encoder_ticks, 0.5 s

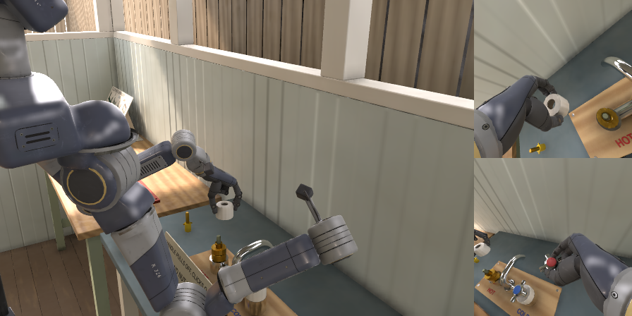R joints 53 30 -9 88 60 -97 -2, 481 -347 220, 8 71 -70, 99 -11 0, 12, tips 14 28 124, 15 64 125, 6 45 62, -10 43 55, -22 42 51. L joints 4 37 -40 88 10 -83 23, 545 11 162, -1 0 -100, -96 26 1, 45, tips 15 -17 124, 24 -77 125, 6 -77 125, -10 -43 56, -22 -41 51. Torso joints 710. Base. Camera -198 -841 740, 64 69 -35, 73 -68 0
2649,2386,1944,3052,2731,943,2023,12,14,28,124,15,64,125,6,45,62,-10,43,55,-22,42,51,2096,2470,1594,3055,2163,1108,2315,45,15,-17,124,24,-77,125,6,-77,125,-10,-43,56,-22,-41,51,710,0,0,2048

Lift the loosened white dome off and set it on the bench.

2650,2386,1944,3053,2732,942,2023,0,19,65,108,23,27,104,6,45,62,-10,42,55,-21,42,51,2185,2532,1628,2838,2413,1276,1908,30,16,-45,117,22,-61,122,6,-62,121,-10,-43,56,-21,-41,51,710,0,0,2048
